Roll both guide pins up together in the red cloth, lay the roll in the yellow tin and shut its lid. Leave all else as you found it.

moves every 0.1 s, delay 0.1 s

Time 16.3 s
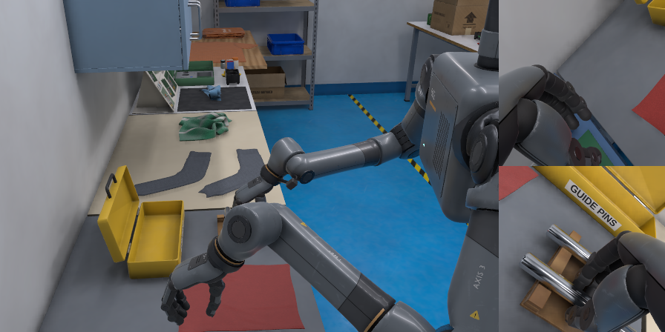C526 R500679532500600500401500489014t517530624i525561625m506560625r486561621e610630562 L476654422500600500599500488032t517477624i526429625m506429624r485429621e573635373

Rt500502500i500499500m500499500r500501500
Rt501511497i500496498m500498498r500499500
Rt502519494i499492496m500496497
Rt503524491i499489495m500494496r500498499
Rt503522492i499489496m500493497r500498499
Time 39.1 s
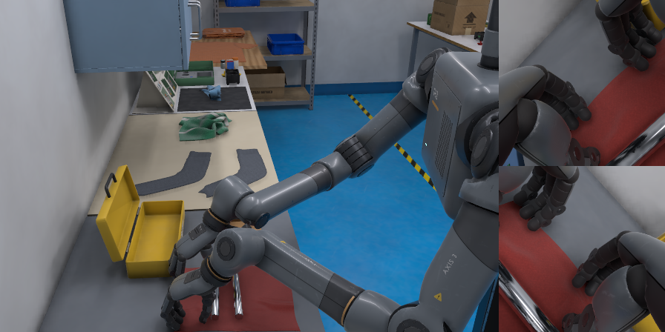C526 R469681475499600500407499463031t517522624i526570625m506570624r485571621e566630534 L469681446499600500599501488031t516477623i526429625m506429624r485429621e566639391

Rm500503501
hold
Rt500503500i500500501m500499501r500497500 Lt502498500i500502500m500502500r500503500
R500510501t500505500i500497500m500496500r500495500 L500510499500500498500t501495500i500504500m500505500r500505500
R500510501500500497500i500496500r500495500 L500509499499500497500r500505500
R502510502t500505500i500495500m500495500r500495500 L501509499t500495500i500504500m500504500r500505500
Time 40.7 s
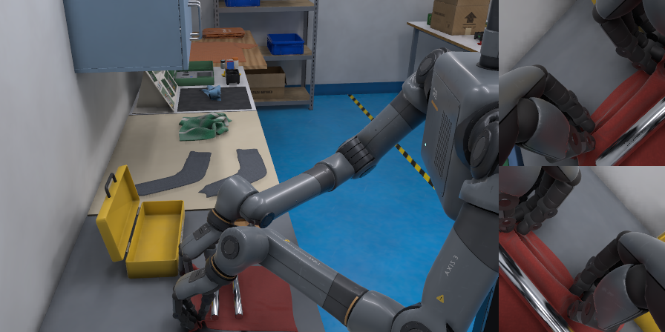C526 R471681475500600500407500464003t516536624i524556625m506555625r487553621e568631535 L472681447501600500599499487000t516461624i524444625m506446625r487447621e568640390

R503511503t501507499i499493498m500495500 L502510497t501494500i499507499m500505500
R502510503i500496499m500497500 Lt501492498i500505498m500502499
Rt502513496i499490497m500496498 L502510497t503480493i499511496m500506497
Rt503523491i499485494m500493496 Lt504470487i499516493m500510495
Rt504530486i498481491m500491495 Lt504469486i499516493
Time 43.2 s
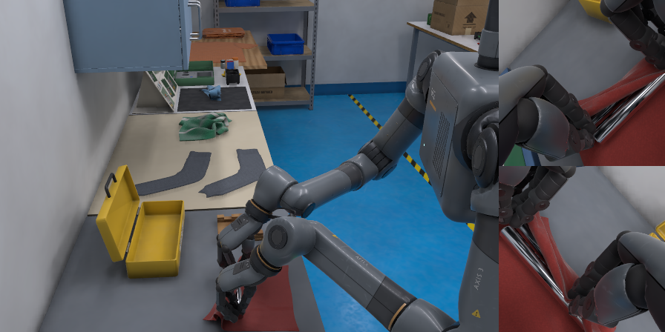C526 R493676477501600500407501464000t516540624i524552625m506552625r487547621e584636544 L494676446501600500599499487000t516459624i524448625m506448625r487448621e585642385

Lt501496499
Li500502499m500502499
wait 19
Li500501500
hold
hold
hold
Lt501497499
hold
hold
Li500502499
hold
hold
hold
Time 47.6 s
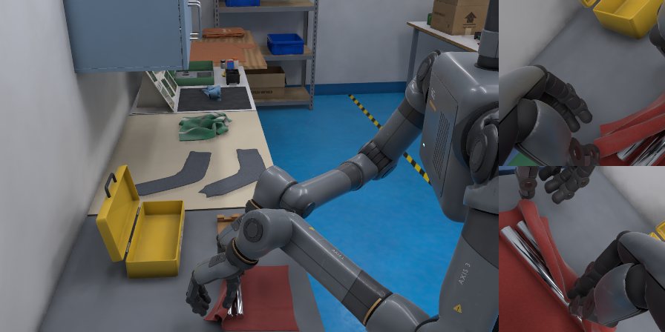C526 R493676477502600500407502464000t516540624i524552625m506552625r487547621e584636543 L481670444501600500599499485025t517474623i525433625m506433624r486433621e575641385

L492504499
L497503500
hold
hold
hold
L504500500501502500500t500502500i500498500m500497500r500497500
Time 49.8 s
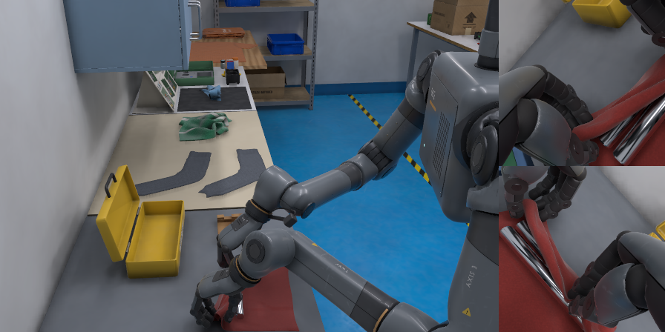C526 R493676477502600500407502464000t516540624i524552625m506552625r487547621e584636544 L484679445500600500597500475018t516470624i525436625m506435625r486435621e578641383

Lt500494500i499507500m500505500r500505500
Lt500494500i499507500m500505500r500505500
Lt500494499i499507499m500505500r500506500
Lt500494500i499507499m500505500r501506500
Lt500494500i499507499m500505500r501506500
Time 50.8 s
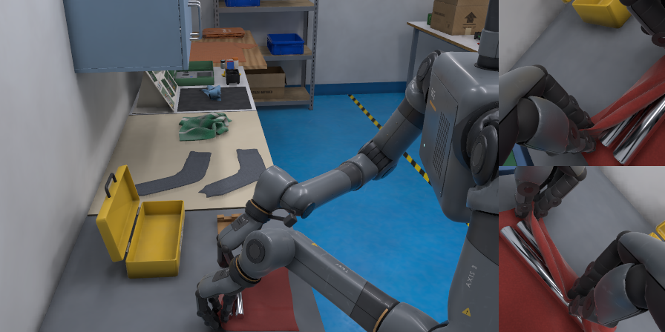C526 R493676477502600500407502464000t516540624i524552625m506552625r487547621e584636543 L484679445500600500597500475000t515463626i524448625m506449626r487452622e578641383

Lt505465486i498518492m500507495
hold
hold
hold
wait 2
L501497499
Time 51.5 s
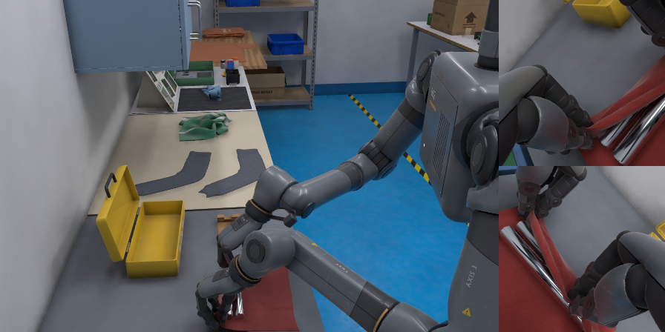C526 R493676477502600500407502464000t516540624i524552625m506552625r487547621e584636543 L484679445500600500597500475000t515459625i524448625m506447625r487453621e578641383

L503493499500499500500
L508490498500497500500
L513490498500496500500
L517494498500495500500
L518499498499495499500
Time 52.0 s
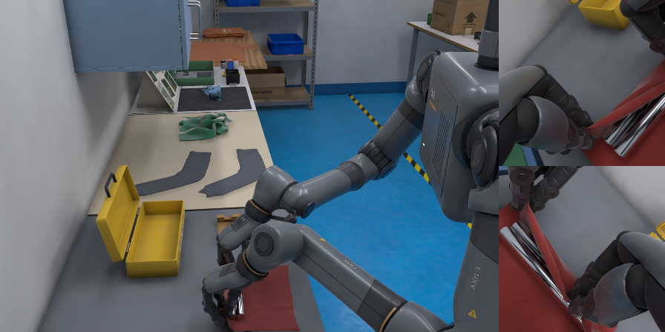C526 R493676477502600500407502464000t516540624i524552625m506552625r487547621e584636543 L487675444500600501598501478000t515459625i524448626m506447625r487453621e581641382

L514501498
L509502499500498500500
hold
hold
hold
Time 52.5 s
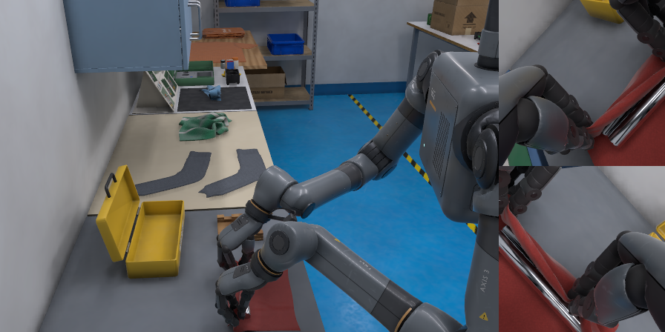C526 R493676477502600500407502464000t516540624i524552625m506552625r487547621e584636543 L494675443500600500599500484000t515459625i524448626m506447625r487453621e586642382

L500500500
Lr500499500
R501500500t503520491i499489495m500497497r500505500 L501500500t504478491i499512495m500504496r500495500
Rt501503497i500502499m500506499r499512500 Lt503497497i500496500m500495499r499488500
R502500501t501490500i501511500m500512500r499516500 L502500500t502511499i501492499m500489499r499485500
R503500501501500501500t501487500i501515500m500513500 L503500501t502514499i501486500m500489500r499488500
R503499501t501487501i501512500m500509501r499508500 L504500501t501515499i501488498r499492500
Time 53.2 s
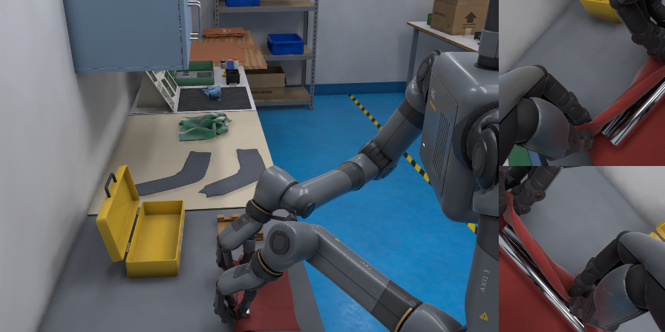C526 R494676477502600500407502464001t516539623i524556625m506557624r486558621e585636544 L494675443500600500599500484000t516460623i524444625m506442624r486442621e587642382

R504500501500501501500t500495500i501506499m500503500 L505500501t500506500i501494499m500497500
R505500502 L506501501i500499500
R507500503500502500500t499500500m500501500r500501500 L508501502t500500501r500499500
R509499504500503500500m500501500 L511500503
R513500505500504500500t500499500m500502500r500502500 L515500504t500501500i500499500m500499500r500498500
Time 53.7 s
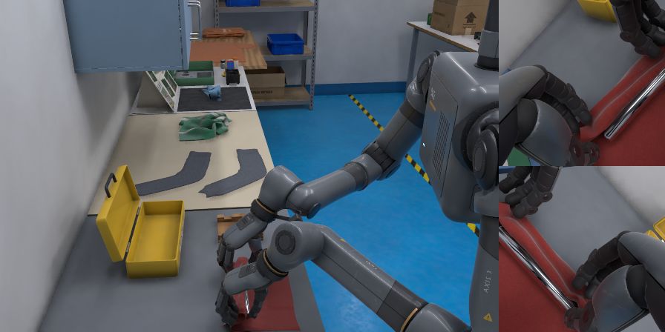C526 R496676478500600501406500466022t517528624i525567624m506566624r486566621e587637545 L497676444500600500599500484022t517472624i525434625m506434624r486434621e589642382

R517500506500505500500m500501500 L519500505e511499496
R521500507500506500500t500498500i500501500m500502500r500502500 L522500505t500502500i500498500m500498500r500498500
R524499506500505500500t500498500m500501500 L525498505
R527497505501504500500e522500508 L526497505
R526495504 L524495504
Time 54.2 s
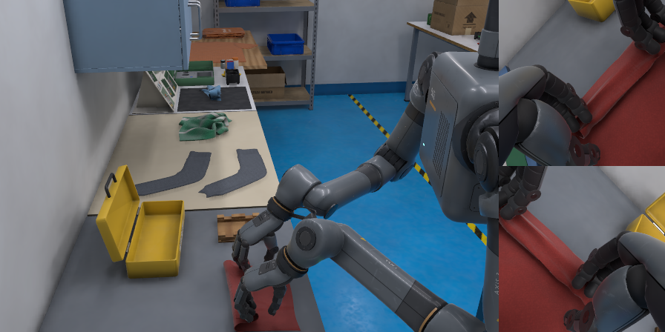C526 R506676481500600500403500475025t517526624i525568624m506568624r486568621e597639546 L507676447500600500599500484025t517474624i525432625m506433624r486432621e596642381

R523495503500501500500 L522495504
R517496502 L516495503
R511497501 L510497502
R505499501 L504498501
hold
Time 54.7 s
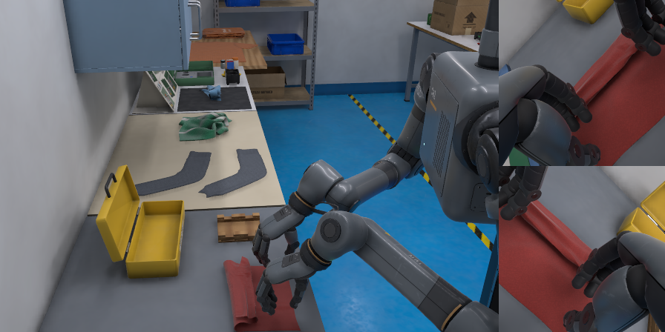C526 R517673483500600500403500477026t517525624i525568624m506568624r486568621e606638550 L518673448500600500599500484026t517474624i525432625m506432624r486432621e603641380

L500500500
hold
R500501500 L500502500
R500508500 L501509500
R500516500 L501516501499499499500
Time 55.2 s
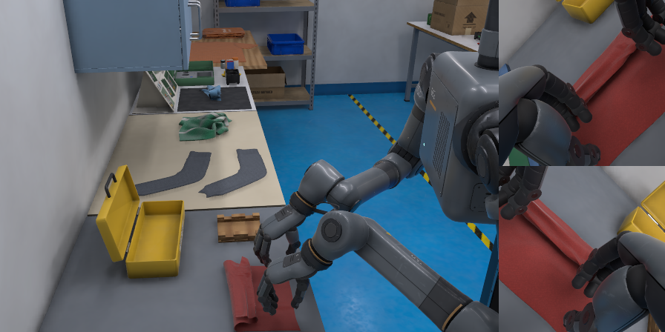C526 R517674483500600500403500477026t517525624i525568624m506568624r486568621e606638550 L518674449500600500599500484026t517474624i525432625m506432624r486432621e603641380

R500522500 L501522501
R500524500 L500524501500499499500
R501521499 L501521501
R502519500i500501501 L502518500
R501517501 L501516500
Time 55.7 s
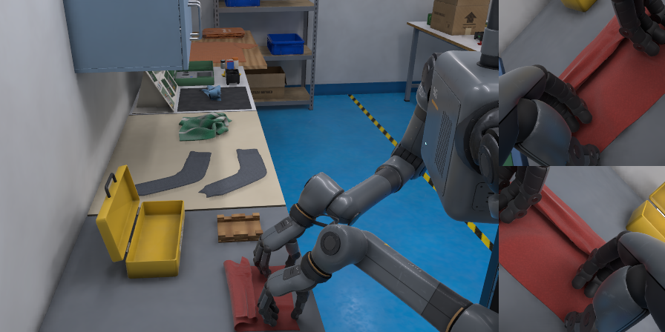C526 R517681482499600500403499477026t515525623i525567624m506568624r486568621e608638548 L518681449500600500599500485025t516474623i525433624m506433624r486432621e604641381

R500513502t503500501 L500513499m500499501
R500511501t504500501 L500510499t502502501
R501510501 L500509499m500498501
R501509501t504501501m500501501 L500508499t503501500
R501508501t504501501i500502501 Li500498501
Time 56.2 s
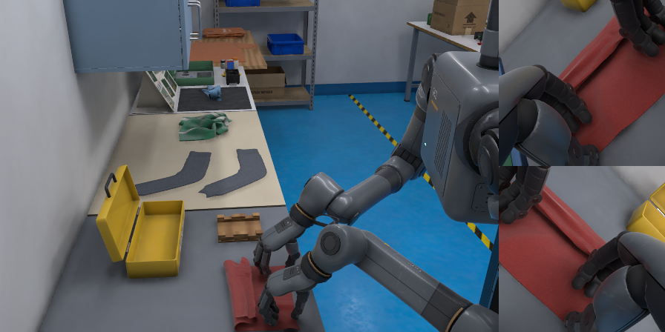C526 R517681482499600500403499477025t515525623i525567625m506568624r486568621e608639548 L518681449500600500599500485024t516474624i525433624m506433624r486432621e604641381

Lm500497501
Rt504500500 Li500497501
Ri500502500 Lt501501501
Li500496501m500497502
hold
Rt500502500i500498500m500497500r500497500 Lt500498500i500501500m500501501r500504500
R500508501501500498500t499504500i500496500m500495500r500494500 L500507499t499495500i500505500m500504500r501506500
Ri500495500m500495500 L500507499499499498500m500505500
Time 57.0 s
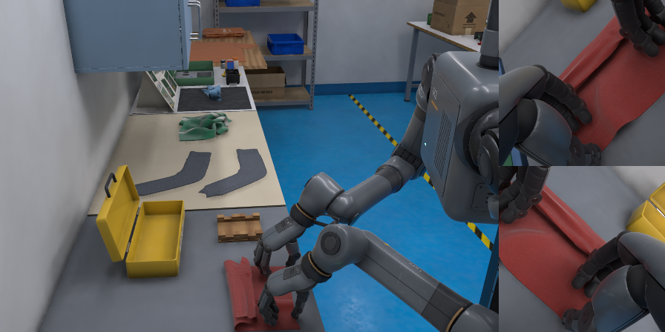C526 R517681482499600500403499477024t518526624i525567625m506568625r486568621e608639549 L518681449500600500599500485025t518474624i525433625m506433624r486433621e604641381

R499508500500501498500t499504500i500495500m500495500r501494500 L499507499t499495500i500505500m500505500r501506500
R498508500t499504500i500495500m500495500r501494500 L498508499t500495500i500505500m500505500r501506500
R498508501t500504500i500495500m500495500r501494500 L498507499t500495500i500505500m500505500r501506500
R498508501t500505500i500495500m500495500r501494500 L498507499t500494500i500505500m500505500r501506499
R498508501t500505500i500495500m500495500r501494500 L497508500t500494500i500505500m500505500r501506499
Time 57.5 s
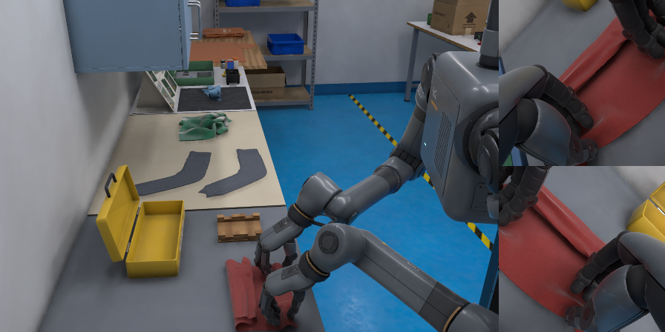C526 R516681482500600500403500477014t517530624i525561625m506561625r486559621e607639548 L517681449501600500599499486013t516468624i525439625m506440624r486441621e604642382

R497508500t500506500i500495500m500495500r501494500 L497508500t500494500i500505500m500505500r501506500
R497508500t500506500i500495500m500495500r501494499 L497508499t501493499i500505500m500505500
R497508501t501507500i500495500m500495500r500495499 L496507499t501491499i499506500m500505500r500505500
R497508501t501508499i500495500m500495500 L496507499t501492499i499506499m500505500
R497508501t501510499i499494499m500495500 L497508499t501495500i500505499m500505500
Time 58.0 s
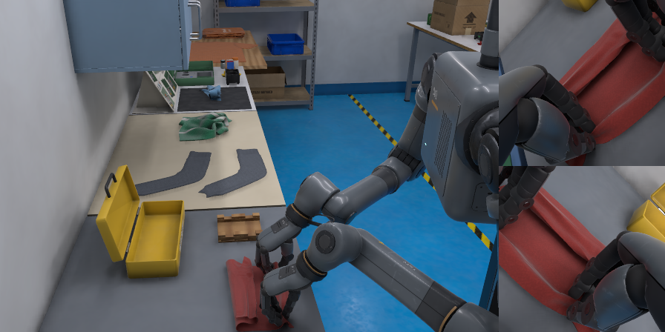C526 R515681482501600500403501477002t516534625i524553625m506552625r487549621e605639547 L516681450501600500599499486000t516462624i524447625m506448625r487450621e602642383

Rt501509499 Lt502486495i499508497m500503498
R498507501t501510497m500498498 L498508499t503475491i499513495m500506497
Rt503521493i499489496m500494497 Lt505467486i499518492m500509495
Rt504530487i499484493m500491495 Lt505468486
Rt505532486i499483492m500490495
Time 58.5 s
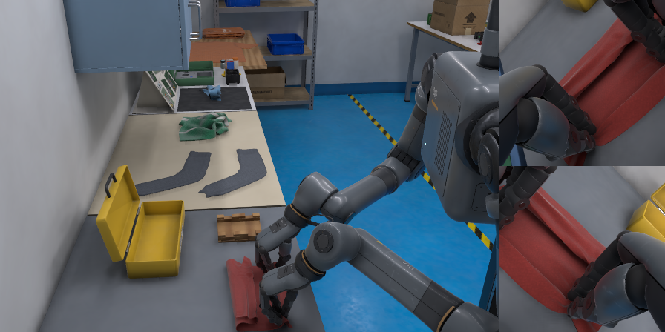C526 R514681482501600500403501477000t516537625i524550625m506550625r487548621e605639547 L516681450502600499599498486000t515461625i524449625m506449625r487453621e602642383

hold
hold
R498503501 L497503498500500500500
R496499501500500501500 L495498498500500501500
R492490501500499503500 L492490499501500503500
R490482500499499505500 L489481499501501505500
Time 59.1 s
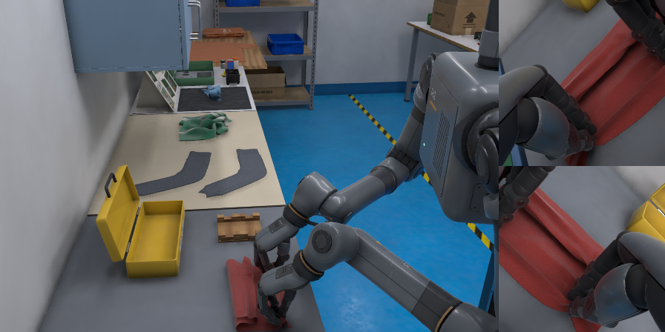C526 R514681482500600500403501477000t516539625i524550625m506550625r487548621e605639547 L515681449501600499599499486000t515461625i524449625m506449625r487453621e601642383

R485477499499500506500 L484476499501501507500
R479477499499500506500 L479476499501500507500
R474482499498500506500 L474483499501500507500
R470490499498500506500 L470490499501500507500
R470500499499500506500 L470500499501500506500
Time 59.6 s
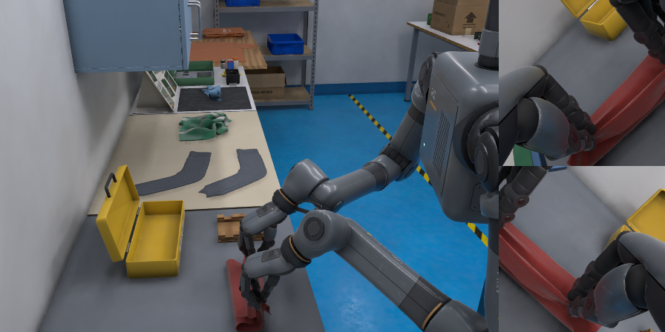C526 R504670481490600498403490476000t516538625i524550625m506550625r487548621e599639547 L505670449490599501598510485000t515461625i524449625m506449625r487453621e597643383

R471507498499500506500 L471507499501500505500
R476511498499500505500 L476511499501500504500
R482512500499500503500 L482513499501500504500e491500499
R489510500499500502500 L489511499
R494507500 L494507500500500502500
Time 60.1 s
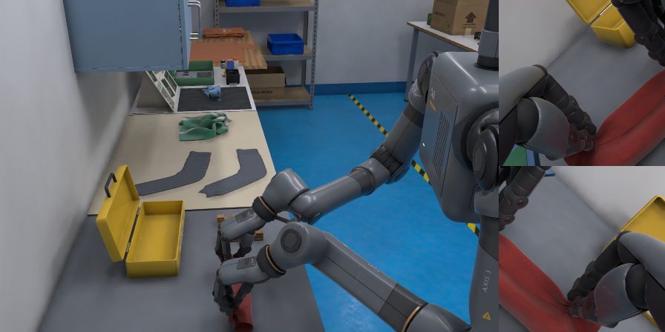C526 R489674481482598496405481477000t516538625i524550625m506550625r487548621e593639543 L490674449481598503597519486000t515461625i524449625m506449625r487453621e590643384

R498504500500500501500
L500501500
hold
hold
R499501500 L499501500m500509496
R498501500t503521491i499491496m500496497r500504501 L498501500t504479491i499510496m500503497r500495501
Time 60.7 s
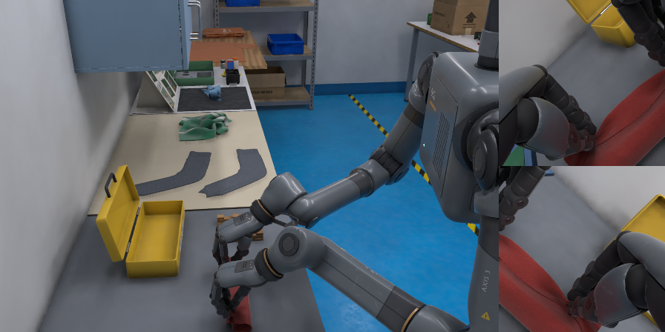C526 R488675480481598496405480477000t516538625i524550625m506550625r487548621e592639543 L489675449480598503597520486000t515461625i524449625m506449625r487453621e589643384

R496501500t502504497i500504499m500507499r499508500 L496501500t502496497i500496500m500493499r499489501
R495501501499501501500t501492499i501514500m500515500r498519502 L495501499t501509499i501487501m500487500r499485501
R494501501t501489500i502517501m500514500r499514501 L494501499t502511499i501485499m500486500r499490500
R494501500t501496500i500505500m500502500r500501500 L494502499t501504500i500496499m500499500r500500499
R493503500t500495500i500502500m500501500r500500499 L493504500t500503500i500498499m500499500r500498499
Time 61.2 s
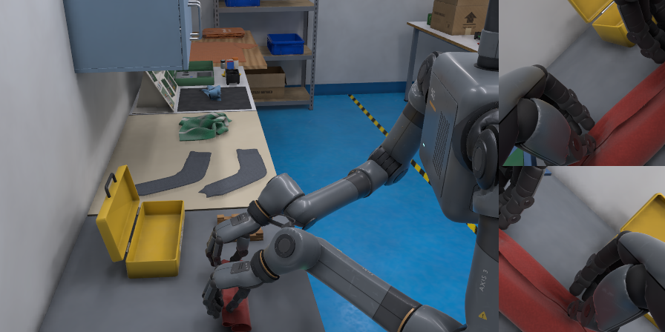C526 R486676481480598495405479478011t517534623i525562625m506562625r486563622e591639542 L486676448480598503597520486011t517466623i525439625m506438625r486439622e587643384

R491506500t500494500i500500499m500502500r500502499 L492505500500499500500t500503500i500497500m500498500r500495499
R488507500t500489500i501506500m500507500r499508499 L488507499t500507500i501493500m500493500r499491500
R485507500t500493500i500502500m500503500r500503500 L486507498t500503500i500497500m500497500r500497500
R485501500500500499500t500490500i501506500m500506500r499506500 L485501499500500498500t500506500i501494500m500494500r499494500
R488492500500500497500t500495500i500503500m500503500r500503500e484493501 L488492499500500497500t500503500i500497500m500497500r500497500
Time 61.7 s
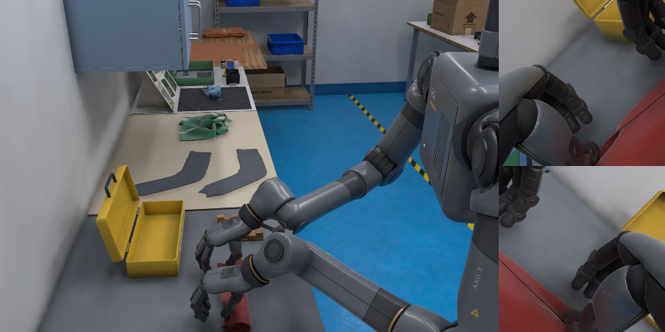C526 R480678481480598495405479477025t517525623i525566625m506567625r486567621e587639540 L481678448480598503597520486023t517472623i525433624m506434624r486433621e584643386

R499482503501501495500t500494500i501509500m500508500r499508500e488492507 L499483497499499495500t500508500i501492500m500492500r499492500
R512476508502503493500t500492500i501512500m500512500r499512500 L512477494499498493500t500512500i501489500m500489500r499489500
R524479514502505491500t500487500i501516500m500516500r499514500 L525479491499495491500t500516500i501485500m500485500r499486500
R532486518502507490500r499512500 L533486489499493490500t500513500i501488500m500488500r499488500
R529493516502507491500 L529493491499493491500t500508500r499492500
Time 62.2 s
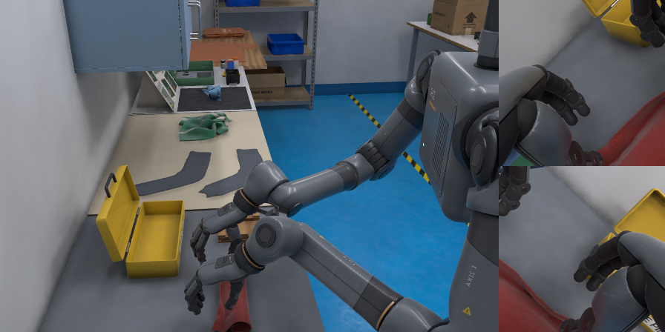C526 R482670484490599498402490481051t517513623i527580625m506581625r484580621e583636543 L484670445491600501599510490048t517485623i527420625m506420625r485421621e581642386

R520498511501505494500 L521497494499495494500m500497500
R509500506500503497500 L510500497499497496500
L503501499
L500500500
R500500500
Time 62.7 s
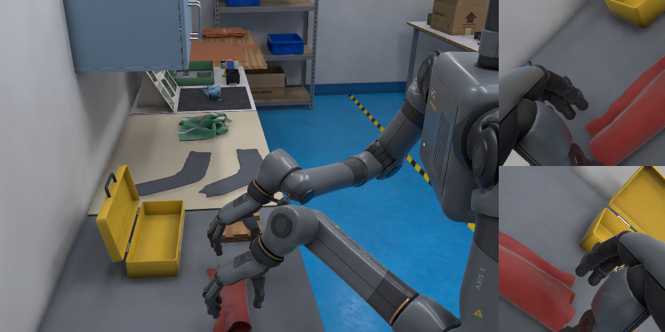C526 R492668489499600499401499489064t517506623i527586625m506587625r484587621e588637545 L493668442500600500600500498063t517493623i527413625m506413624r484413621e586643386

Rt500499500i500502500m500502500r500502500
R500503501501501499500t500495500i501505500m500505500r500505500 L501504500
R499508501m500505500 L502508501
R499514501500502500500 L503515501501499501500e505500497
R499519501500503500500 L503519502
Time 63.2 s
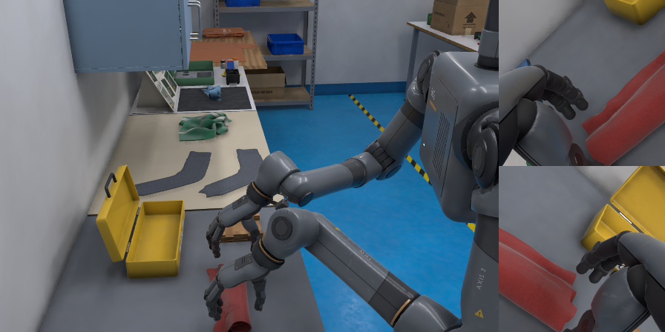C526 R491671490500600500400500490072t517502623i528591625m506591625r483591621e588637545 L494671443500600500600500498064t517493623i527413625m506413624r484413621e586643386

R499521501r500501500 L503521501500499500500
R499520500 L502519501
R500516500 L501515500
R500510500 L500510500
hold
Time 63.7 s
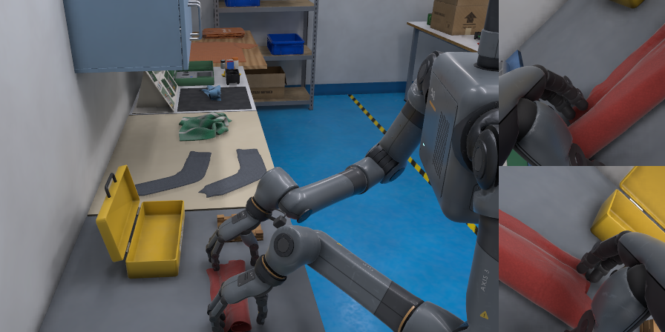C526 R491680490500600500400500492074t517501623i528591625m506592625r483592621e590638543 L495680443500600500600500499064t517493623i527413625m506413624r484413621e589643386

L500501500
hold
Rt500507500i499495500m500495500r500495500 Lt500493500i499506500m500505500r500505500
hold
Rt500507500i499495500m500495500r500495500 Li499506500m500505500r500505500
Rt500506500i499495500m500495500r500495500 Lt500496500i500505500m500505500r500505500
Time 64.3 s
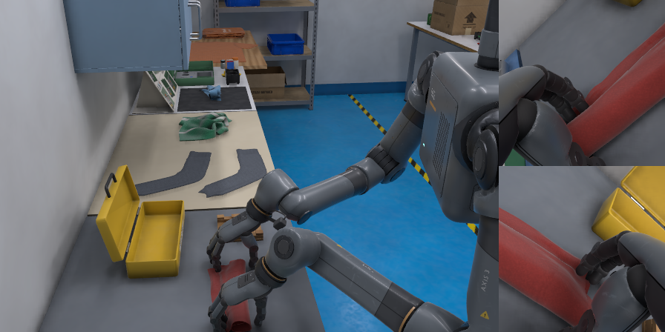C526 R491681490500600500400500492064t517507623i527587625m506588625r484588621e590638543 L495681443500600500600500499053t517488623i527418625m506417624r484417621e589643386

Rt500506500i499495500m500495500r500495500 Lt500496500i500505500m500505500r500505500
Ri499495500m500495500r500495500 Lt500496500i500505500m500505500r500505500
Rt500504500i500495500m500495500r500495500 Lt500496500i500505500m500505500r500505500
Rt500504500i500495500m500495500r500495500 Lt500497500i500505500m500505500r500505500
Rt500504500i500495500m500495500r500495500 Lt500497500i500505500m500504500r500505500
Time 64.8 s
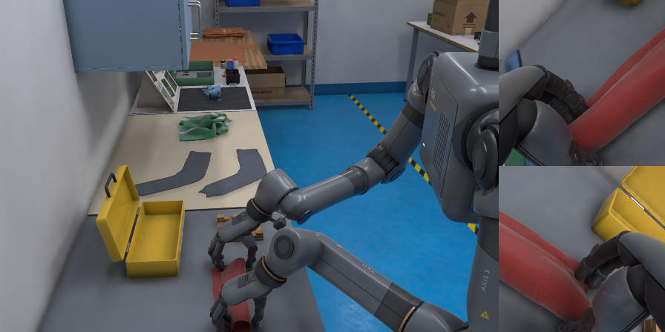C526 R491681490500600500400500493051t517513623i527581625m506581625r484581621e590638543 L495681443500600500600500499042t517483623i526425625m506424624r485423621e589643386

Rt500504500i500495500m500495500r500495500 Lt500497500i500505500m500504500r500505500
Rt500504500i500495500m500495500r500495500 Lt500496500i500505500m500504500r500505500
Ri500495500m500495500r500495500 Lt500496500i500505500m500504500r500505500
Rt500503500i500495500m500495500r500495500 Lt500496500i500505500m500504500r500505500
Rt500503500i500495500m500495500r500495500 Lt500496500i499505500m500504500r500505500
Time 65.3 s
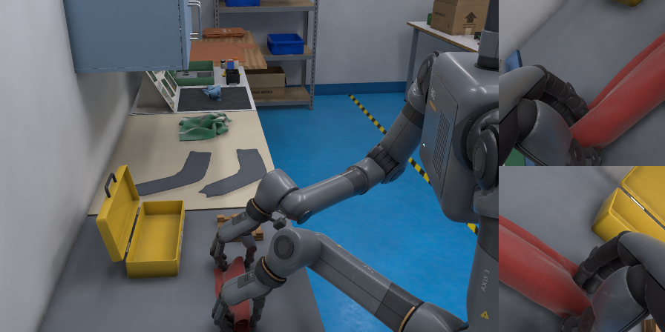C526 R491681490500600500400500493038t517519623i526573625m506573625r485574621e590638543 L495681443500600500600500499031t517478623i526431625m506431624r485431621e589643386

Rt500503500i500495500m500495500r500495500 Lt500496500i499506500m500504500r500505500
Rt500503500i500495500m500495500r500495500 Lt500496500i499506499m500504500r500505500
Rt500503500i500495500m500495500r500495500 Lt500496500i499507499m500504500r500505500
Rt500503500i499495500m500495500r500495500 Lt500496500i499506499m500504500r500505500
Rt500504500i499494500m500495500r500495500 Lt500496500m500504500r500505500
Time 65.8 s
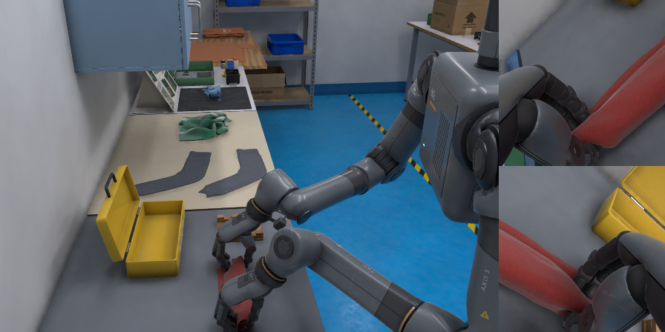C526 R491681490500600500400500492025t517523623i525566625m506565625r486565621e590638543 L495681443500600500600500499018t517472624i525439625m506437624r486440621e589643386

Ri499494500m500495500r500495500 Lt500495500i500505500m500504500r500505500
Rt500504501i499494500m500495500r500495500 Lt500495500m500504500r500505500
Rt500504500i499493499m500495500r500495500 Lt500495500i500505500m500504500r500505500
Rt500505500i499492499m500495500r500495500 Lt500495500i499506500m500504500r500505500
Rt500506500m500495500r500494500 Lt500494499i499507499m500505500r500505500
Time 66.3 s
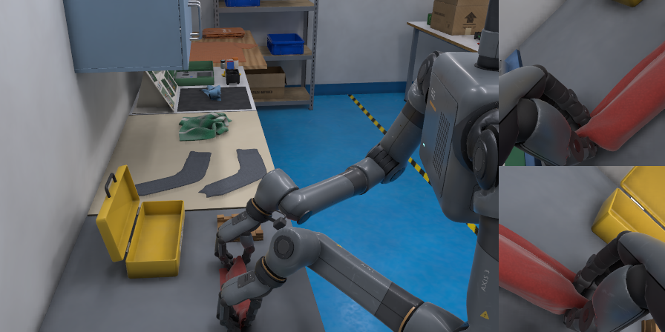C526 R491681490500600500400500493013t517528624i524558625m506557625r487557621e590638543 L495681443500600500600500499007t517467624i524443625m506443624r487447621e589643386

Rt500506500i499493500m500494500r500494500 Lt500494500i499508499m500505500r500504500
Rt500506500i499493500m500494500r501494500 Lt500494499m500505500
Rt500507499i499492498m500494499r500495500 Lt500497500i500503499m500505500
Rt500508499i500495498 Lt501490497i499508497m500502499
Rt500505499i500497499m500499500 Lt502476491i499517494m500506497
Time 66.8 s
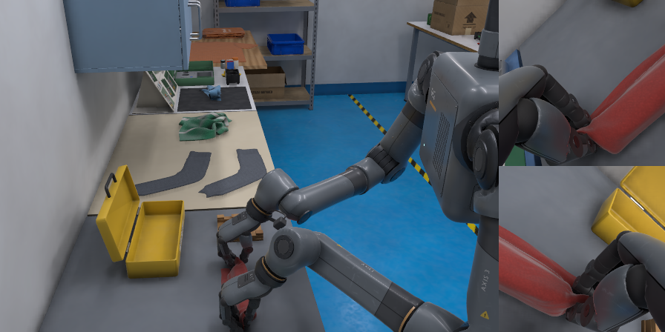C526 R491681490500600500400500493001t516533624i524553626m506548625r487549621e590638543 L495681443500600500600500499001t517465625i524446626m506449625r487452621e589643386

Rt502517494i499489496m500496498 Lt505463482i498524489m500509494
Rt504530487i498480492m500492496 Lt506460479i498527488m500511494
Rt506539480i498474488m500489494
Ri498474487m500492495 Li498527487
Lm500511494
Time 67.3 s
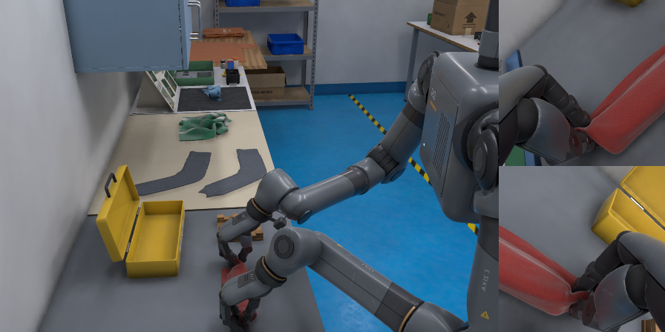C526 R491681490500600500400500493000t515538623i524553626m506544623r487548621e590638543 L495681443500600500600500499000t516462624i524447626m506450625r487452621e589643386

Ri498474487m500492495 Lt506461479
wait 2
R500497500 L499497500500500501500
R499493500500499500500 L499493500
R498485500500498501500 L498485500500500501500
R497479500500497501500 L496479500500499502500
